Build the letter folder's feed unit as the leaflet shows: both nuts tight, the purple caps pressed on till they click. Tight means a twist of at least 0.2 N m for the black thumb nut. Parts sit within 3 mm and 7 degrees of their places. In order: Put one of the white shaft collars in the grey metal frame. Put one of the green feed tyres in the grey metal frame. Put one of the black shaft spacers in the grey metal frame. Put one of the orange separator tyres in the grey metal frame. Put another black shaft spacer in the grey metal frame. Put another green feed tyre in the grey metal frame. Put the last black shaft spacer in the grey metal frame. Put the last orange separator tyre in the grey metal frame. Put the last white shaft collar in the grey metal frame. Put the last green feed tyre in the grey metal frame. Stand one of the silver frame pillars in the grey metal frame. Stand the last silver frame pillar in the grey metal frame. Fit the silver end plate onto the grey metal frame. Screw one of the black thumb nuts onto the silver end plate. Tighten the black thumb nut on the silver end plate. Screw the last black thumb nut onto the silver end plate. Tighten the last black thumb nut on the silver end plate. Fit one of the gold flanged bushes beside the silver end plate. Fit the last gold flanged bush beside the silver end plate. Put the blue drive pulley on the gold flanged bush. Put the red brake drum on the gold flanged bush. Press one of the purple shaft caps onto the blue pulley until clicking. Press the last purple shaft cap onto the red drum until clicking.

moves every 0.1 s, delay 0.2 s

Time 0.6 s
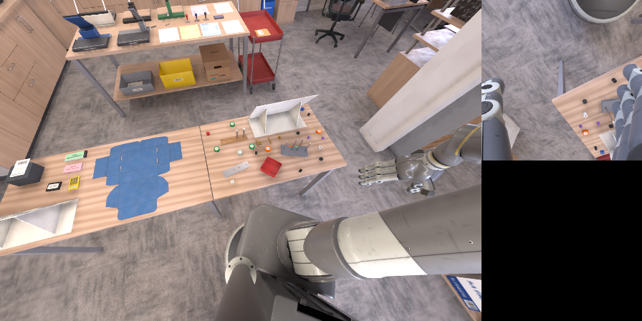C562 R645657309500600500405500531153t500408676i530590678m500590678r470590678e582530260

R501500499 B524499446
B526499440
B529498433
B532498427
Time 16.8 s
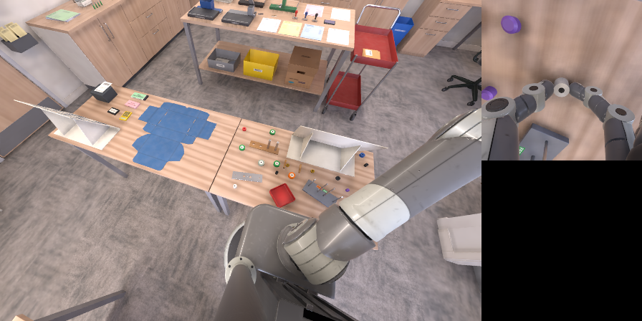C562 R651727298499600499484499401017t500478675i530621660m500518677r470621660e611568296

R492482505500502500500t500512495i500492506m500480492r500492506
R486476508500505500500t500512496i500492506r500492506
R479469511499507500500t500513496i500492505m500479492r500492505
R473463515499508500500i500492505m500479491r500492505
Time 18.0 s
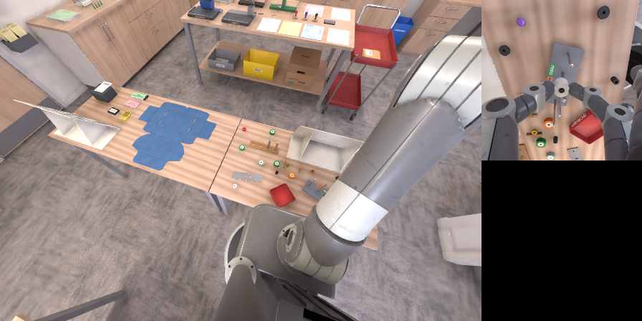C562 R615686318499600499446499416017t500478675i530598675m500518678r470598675e564537299

R474510514499508501500i500499500r500499500
R487512507499504501500m500487495
R496508502i500499500r500499500
Ri500498501r500498501
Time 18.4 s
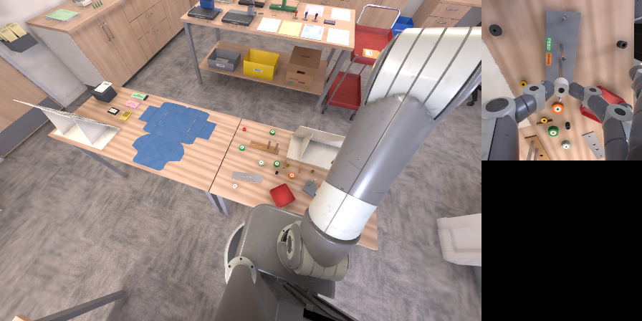C562 R605690323498600497438497422017t500478675i530597676m500518678r470597676e556538303

hold
hold
hold
R500502500
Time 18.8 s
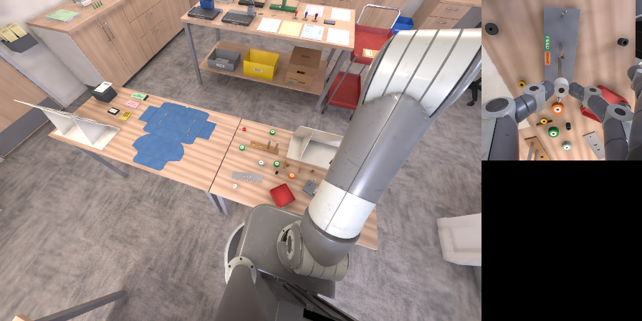C562 R605691323498600497438497422017t500478675i530595677m500518678r470595676e557539304

R500504500
R500505500
R500505500
R500505500
R500504500t500506498m500489496
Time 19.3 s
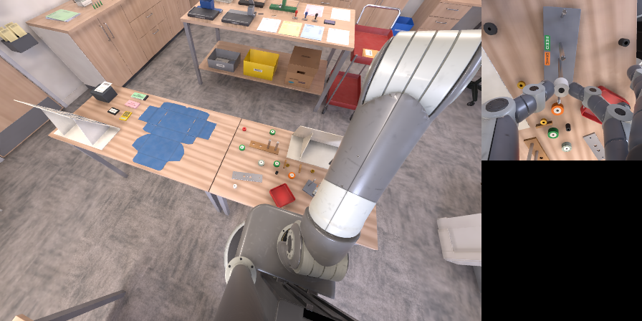C562 R605693323498600497438497422017t500478675i530595677m500518678r470595677e558540305

Rt500504499m500493498
R500501500t500503499i500504498m500494498r500504498
Ri500506497r500506497
Ri500507496r500507496
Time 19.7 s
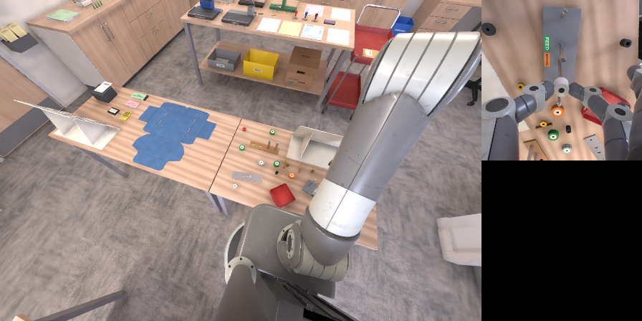C562 R605694323498600497438497422018t500478676i530595677m500519678r470595677e558541306

R500501501t500503499i500506497r500506497
R500507500
R500515500
R500524500
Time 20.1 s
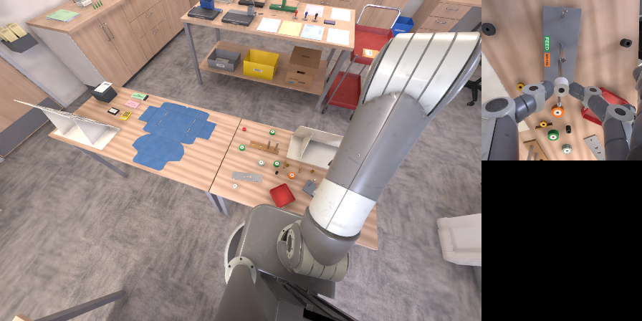C562 R605694323498600497438497422018t500478676i530603673m500519678r470603672e559541307

R500531500
R499533500t500504499m500493498
R499533500t500505499i500497501m500491497r500498501
R500532500t500506498i500496502m500489496r500496502e528520508
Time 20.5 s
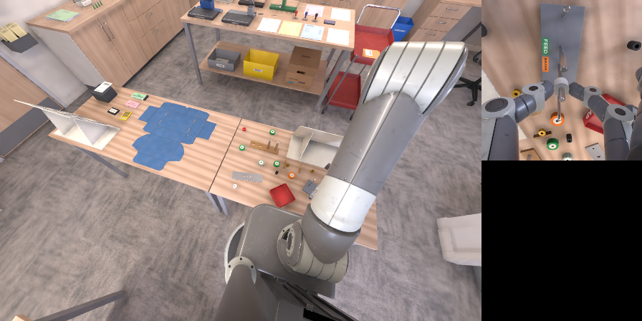C562 R605706323498600497438496422018t500478676i530604672m500519678r470604672e567549314

R500530500t500507498i500495502m500489496r500495502
R500523500i500495503m500489496r500495502
R500515500t500506498i500497501m500491497
R500508500t500502499i500501500m500497499r500501500
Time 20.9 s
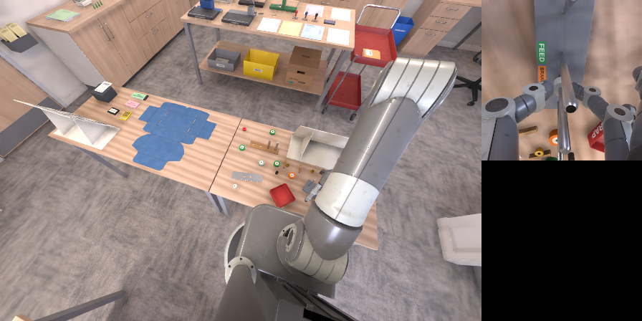C562 R605721323497600497438496422017t500478676i530598675m500518678r470598674e577558318

R500504500t500499500i500503498m500501500r500503499
Rt500497500m500502500r500503499
Rt500496500m500503500
Rt500495500m500504500
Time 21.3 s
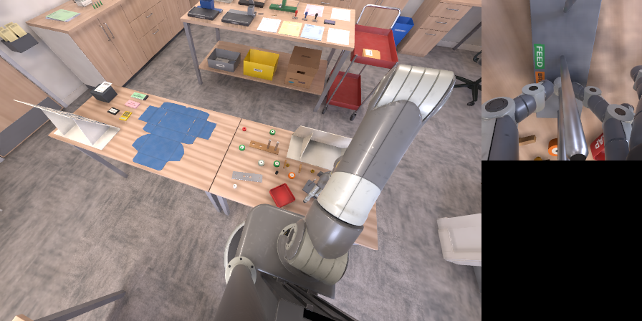C562 R605723323498600497438496422019t500477676i530599674m500520678r470600674e579559318

Rt500495500i500511494m500505500r500511493
Rt500496500i500515491r500516490
R500498500t500497500i500515490r500516489
R500490500i500513491r500512490
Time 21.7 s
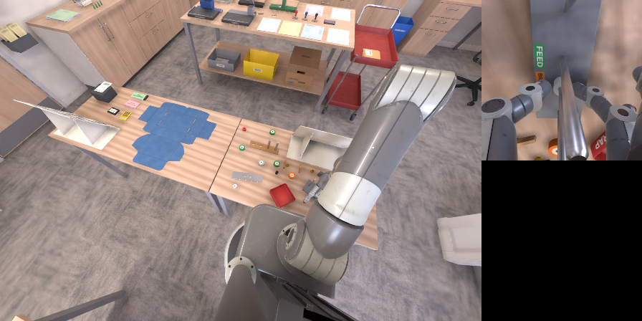C562 R605723323498600498438497422030t500472676i530609669m500525678r470610668e580559318

R500479500t500501500i500510493r500508493
R499463500t500502500i500506495r500506495
R500449500t500497500i500503497m500505500
R500442500t500489500i500503497m500512500
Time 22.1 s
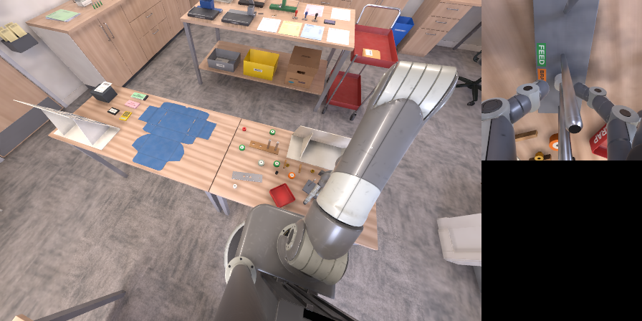C562 R605716323498600498438497422032t500471676i530623659m500525678r470622659e572552315

R497443501
R485454512500500500500
R472469524i500504496e466484484
R463493533e472498501
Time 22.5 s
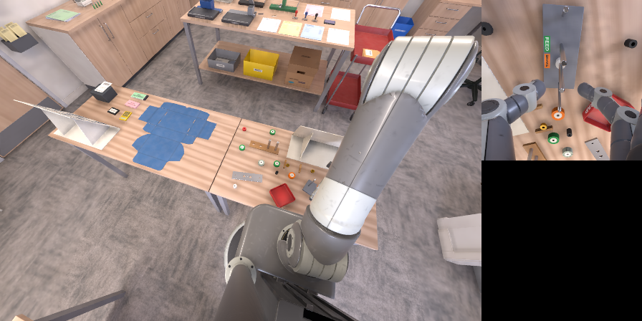C562 R603690325498600499438498422052t500462676i530622660m500536678r470624657e554538304

R459514536i500504496e477510518
R459526536500500499500e480517526
R460529535
R460530534
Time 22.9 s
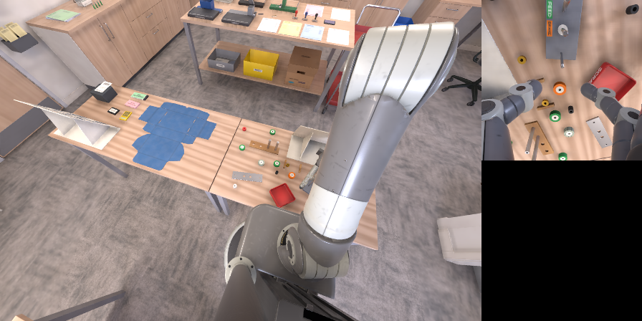C562 R586693340499600498438498422054t500460676i530622660m500537678r470624657e543541308

R460530534501501500500e473527527
R460531534e467530526
R461530534e464532523
R465527531e468530519
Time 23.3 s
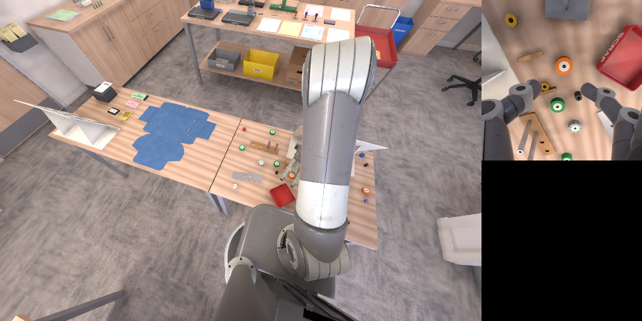C562 R570705353499600498437498423054t500460676i530622660m500537678r470624657e530553321

R469524527502500500500e468528514
R477518520e476522509
R485512513e488513505
R493505506
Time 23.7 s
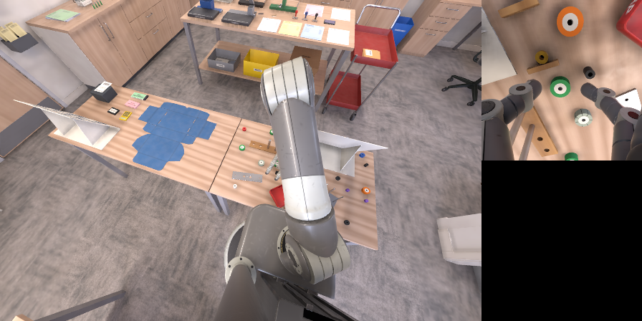C562 R555716366499600499437499423054t500460676i530622660m500537678r470624657e516566327

R498501502
R500500500
hold
R501502500
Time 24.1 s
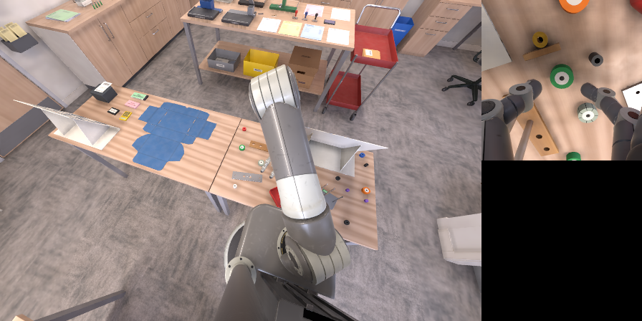C562 R553718368499600500437499423054t500460676i530622660m500537678r470624657e516567328

R500510500
R499517499
R500518499
R501514499t500504500i500503497m500496500
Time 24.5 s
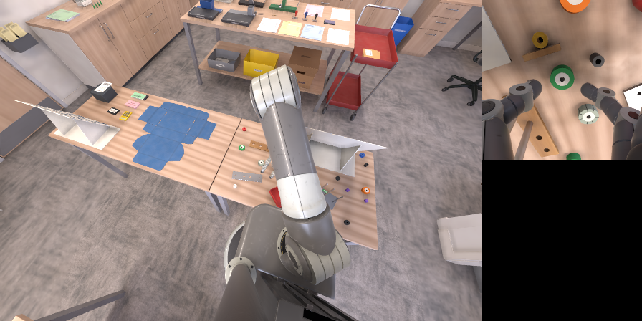C562 R552722368499600500437499423054t500460676i530622660m500537678r470624657e516570330

R500509499t500510500m500495500
R500505501t500505500m500495500
R500503500t500505500m500495500
Rt500504500m500495500
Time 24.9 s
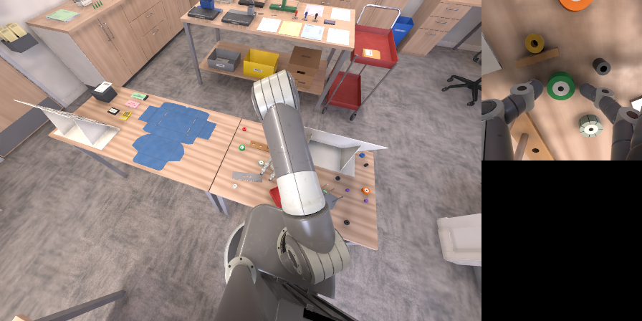C562 R552727368499600500437499423043t500466676i530621660m500533678r470624657e517573332

Rt500508498i500503498m500489497r500498502
Rt500518495i500499500m500474491r500493506
R500499500t500518494i500494505m500475491r500493506
R500494500t500516495i500492506m500478492r500492506
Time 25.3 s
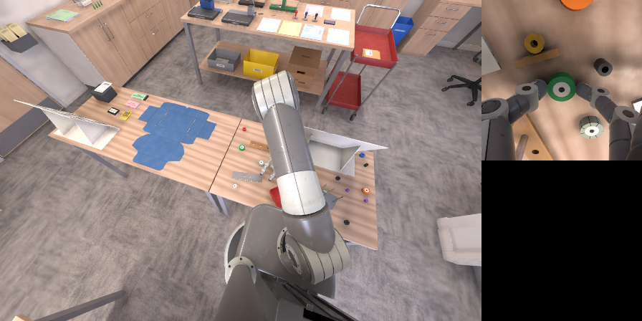C562 R552727368499600500437500423035t500469675i530622660m500528677r470623658e517573332

R502487499t500514496i500492506m500481494r500492506
R508480494t500512497i500492506m500483495r500492506
R515475487t500511497i500492505m500485495r500492505
R526473478t500510498i500492505m500486496r500492505
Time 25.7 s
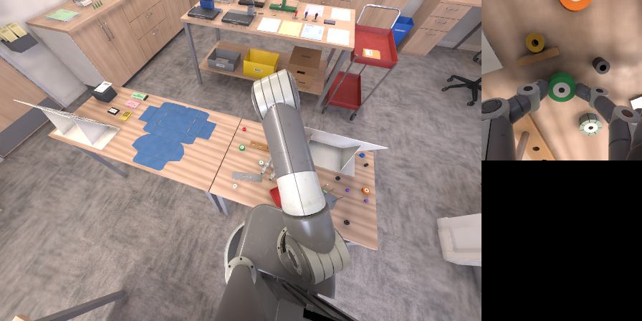C562 R553723367499600500437500423033t500471675i530613666m500527677r470613666e518569330

R535473471t500509498i500494504m500487497r500492505
R540472466t500508498i500493504m500488497r500492505
R542471464499500500500t500507498i500495503m500489497r500494503
R541471464t500506499i500498501m500491498e528474480
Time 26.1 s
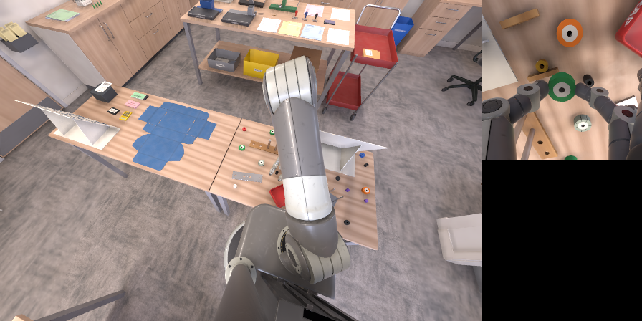C562 R568710355499600501437500423034t500471676i530603673m500528678r470602673e527556323

R542470465t500505499i500499500m500493498
R543470465t500504499r500498501
R542471464t500503499i500500499m500495498r500500499
R542472464498500500500i500502499m500495499r500503498
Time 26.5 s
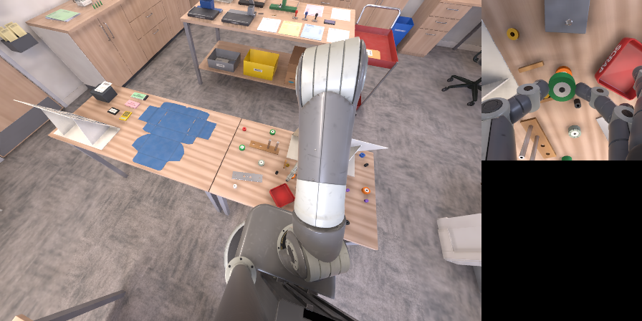C562 R586696339499600500437500422035t500470676i530600674m500528678r470598675e539545313

R543475464i500504497m500496499r500507496
R542487465t500505499i500503498m500492498r500505498
R538500468499500500500i500498501m500491498r500499501
R527509478t500506498i500495503m500490497r500495503
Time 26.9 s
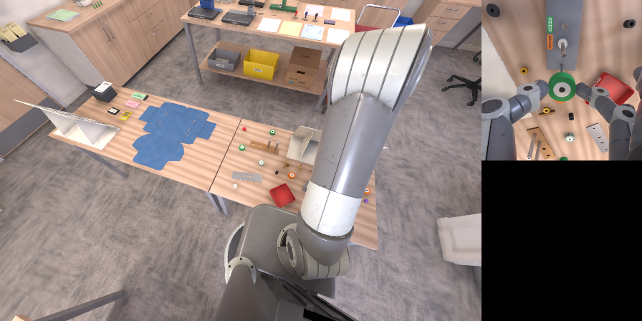C562 R603686325499600500437499422035t500470676i530602672m500529678r470602672e549539305

R514512489i500494503m500491498r500494503
R505508496t500505499m500493498
Ri500499500r500499500
R500500499i500502499r500501499
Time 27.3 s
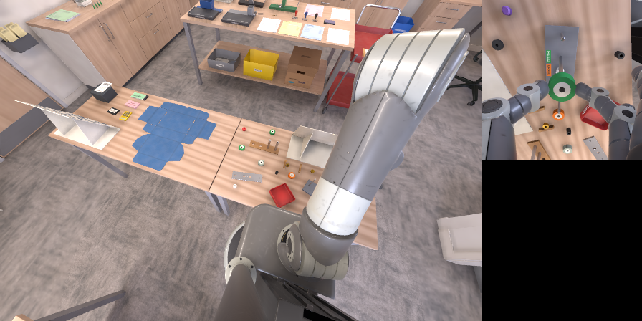C562 R613690317498600499437498422035t500471676i530598675m500528678r470598675e556541307

Ri500503499r500502499
Rt500504499i500503499m500494499r500503499
R500502501i500504498r500504498
R500504501i500504498m500495499r500504498
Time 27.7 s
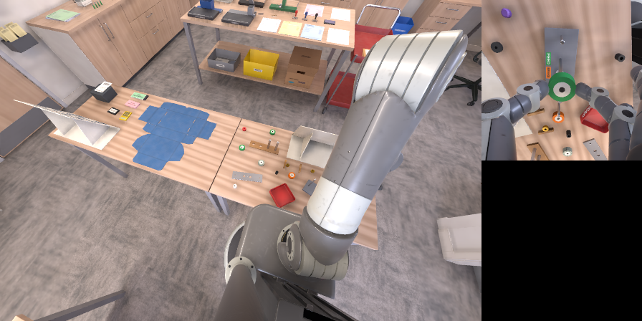C562 R613690316499600499437498422035t500470676i530600674m500528678r470600674e556541308

R500505500t500503499i500505497r500505497
R500505500i500505497m500496499r500505497
R500505500t500502499i500506497r500506496
R500505500i500506497r500506497
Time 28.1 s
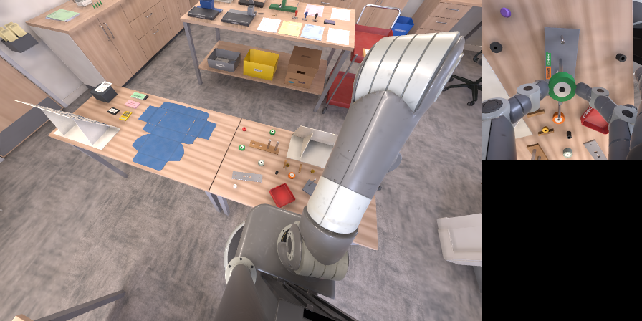C562 R613692317499600499437498422035t500470676i530604671m500529678r470604672e557542309

R500503500t500503499m500495498
Rt500505499i500499500m500493498r500499500
Rt500506499i500498501m500491498r500497502
Rt500508498i500495503m500489497r500495503
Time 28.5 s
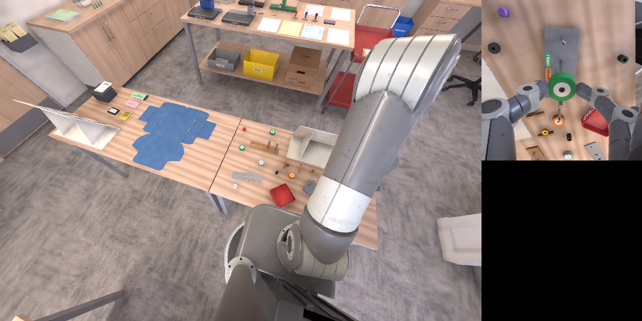C562 R613694317499600499437498422035t500470676i530611668m500528678r470611668e558543310

R500501500i500492505r500492505
R500507500t500506498i500492505m500491497
R500515500t500505499i500494503m500492498r500494503
R500524500m500493498
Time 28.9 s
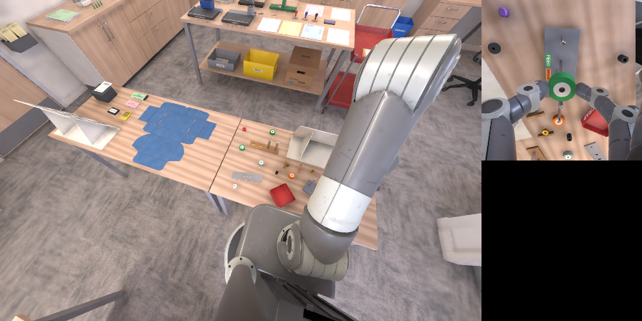C562 R613695317499600499437498423034t500471676i530603673m500528678r470602673e559544311

R500530500
R500533500i500499500r500499500e526518511
R500533500r500500499
R500532499t500505499i500501499r500501499
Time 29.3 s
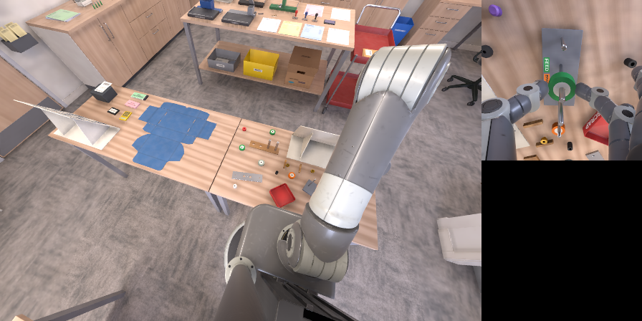C562 R613708317499600498437498422035t500470676i530599674m500528678r470599674e568552316

R499530500
R499522500i500503499m500494499r500503499
R500514500t500503499i500502499m500495499r500502499
R500508500t500501500i500499500m500498500r500499500
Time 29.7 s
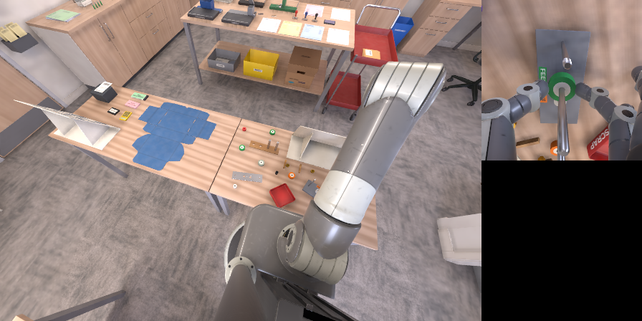C562 R613720317499600498437498422035t500470676i530600674m500528678r470600674e577560319

R500504500t500499500i500498501m500501500r500498501
R500501500t500498500m500502500
Rt500497500m500503500
Rt500495500m500504500
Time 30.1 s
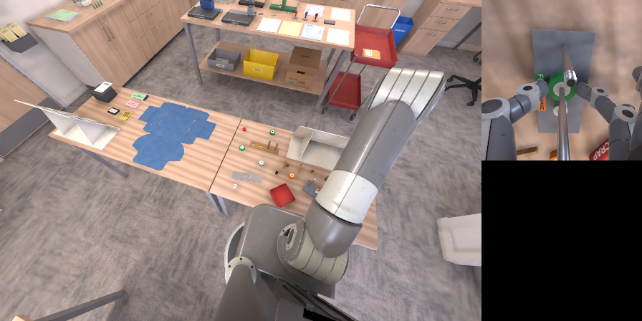C562 R613724317499600499437498422037t500469676i530600674m500530678r470600674e580562320

R500500500t500495500i500512493r500512493
Ri500516490r500518489
R500498500i500516489m500501500r500519488
R500490500i500513491m500501500r500512491
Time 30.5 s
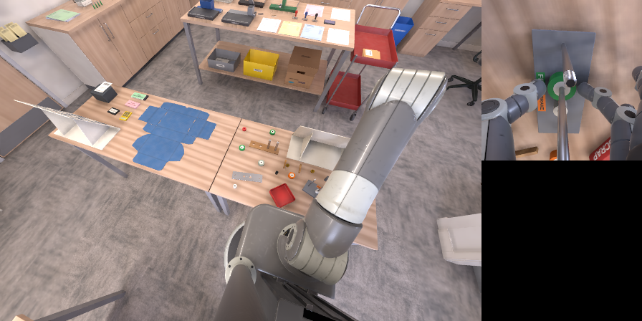C562 R613724317499600499437498422046t500464676i530609669m500533678r470610668e580562319

R500478500i500509493r500507494
R499462500i500506495r500504497
R500449500t500505500i500502498m500495500
R500442500t500506500
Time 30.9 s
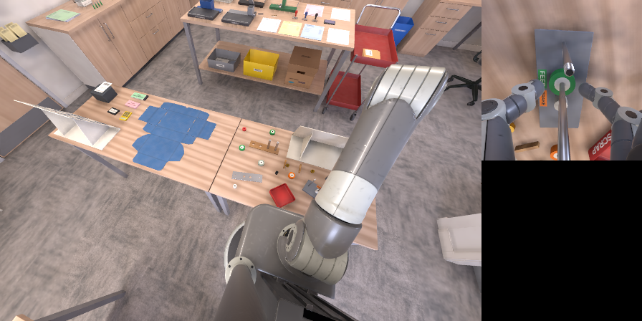C562 R613714317499600499437499422048t500463676i530621661m500534678r470620661e572555317

R497443496500499501500m500494500
R487457480502491504500t500501500m500498500
R478476464503484507500t500507498i500502498m500489497r500498502
R476500460504482508500t500503500i500503497m500498500r500501500
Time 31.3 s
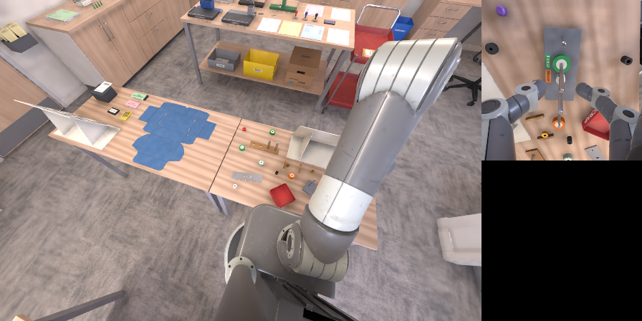C562 R612692315498600500439499421037t500468676i530621660m500529678r470624657e559539304

R477521464504483507500t500507498i500502498m500490497r500498502
R480533469502485506500t500500501i500505496m500503501r500501499
R483538473502487506500
R484540475502489506500t500498501e554525500
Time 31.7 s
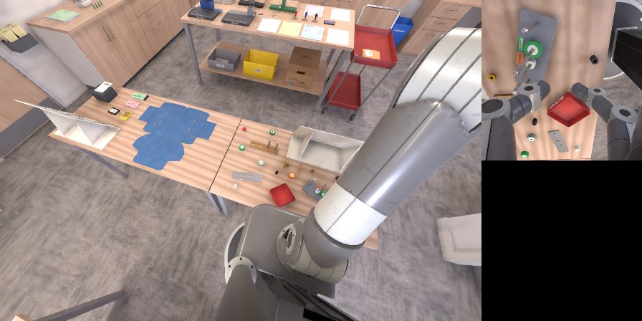C562 R601695299488599505462499408025t500473675i530620661m500521676r470623659e571537296

R485540476502489505500i500501499e555528495
R486535478501490505500e550528493
R490525484501493503500e536521492
R494514491501496502500e521513494
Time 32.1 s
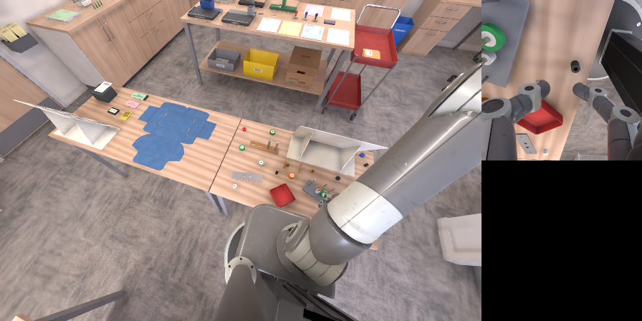C562 R594712288478598504479499402031t500472676i530625657m500526678r470623659e594549295

R497506496
hold
hold
R500509500
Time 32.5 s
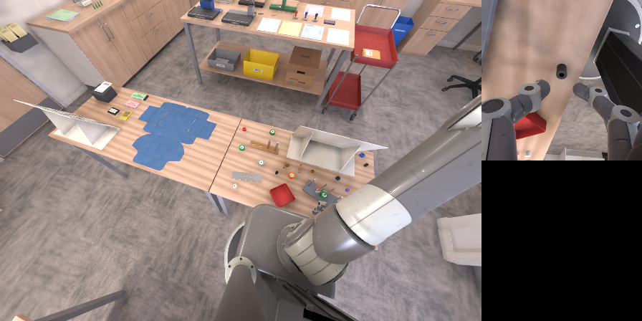C562 R592718285475597504485500401031t500472676i530625657m500526678r470623659e600553293

R500518500
R501519500
R501514500t500505500m500496500
R500509500
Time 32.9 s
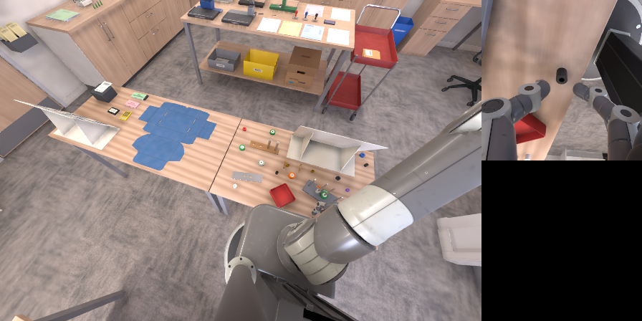C562 R592723284475597503484499401031t500472676i530625657m500526678r470623659e606559292

R500505500t500505500m500495500
Rt500505500m500495500
Rt500505500m500495500
Rt500501500m500499500r500502498
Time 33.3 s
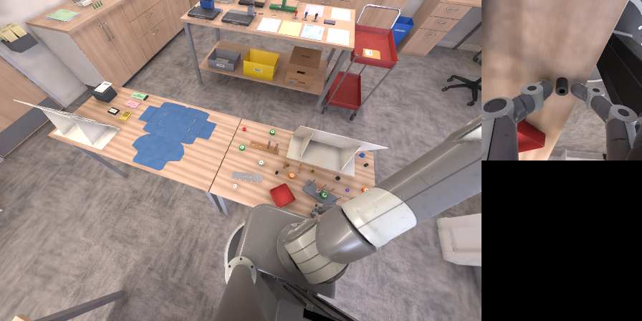C562 R592727285475597504484500401022t500476676i530625657m500521678r470623659e610561291

Rt500508497i500497503m500489496r500500499
R499500499t500514494i500493506m500479491r500497503
R499494500t500519492i500493506m500473487r500494505
R501487501500501500500t500512496i500492506m500482493r500492506
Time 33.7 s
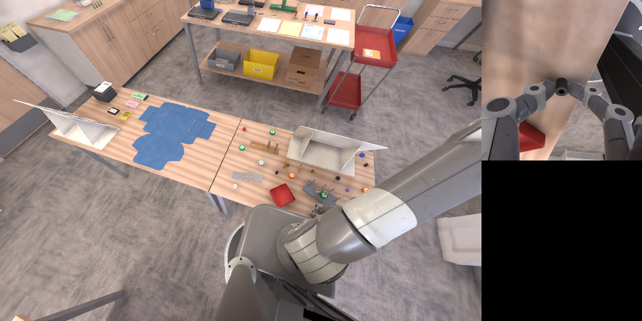C562 R592727285476597504484500401013t500480675i530623658m500516677r470620661e610561290

R504479506500503500500t500506498i500492506m500490496r500491506
R508471512499505500500i500492506r500492506
R511462517499507500500t500508497i500492505m500488495r500492505
R513454520499509500500t500509497i500492505m500485494r500493504
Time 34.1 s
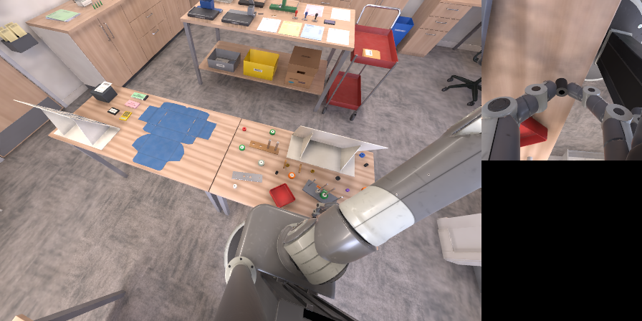C562 R593719286476597505481500402012t500481675i530613666m500516677r470611668e598553295

R515449522499511500500t500511496i500493504m500483493r500497502
R516449524499512501500t500512495i500493504m500481492r500496502
R520454529499513501500t500513495i500494503m500479491
R523463534499515501500t500514494i500495502m500478490r500498501
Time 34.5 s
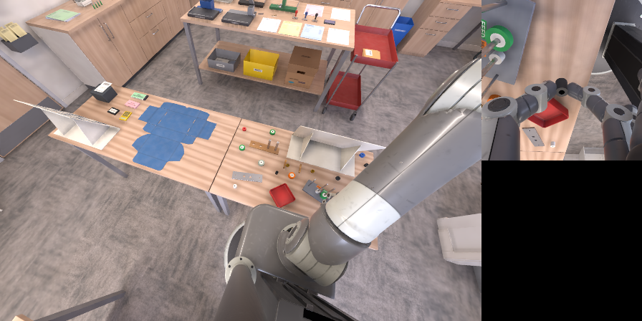C562 R600696297477597508464499407011t500482675i530603673m500516677r470604672e576539295

R526481538499518501500t500513495i500496502m500479491r500498501
R526499538499518501500i500496502r500497501
R519510528500512501500i500496502m500480491r500498501e511514518
R510513515500506500500i500497501r500498501
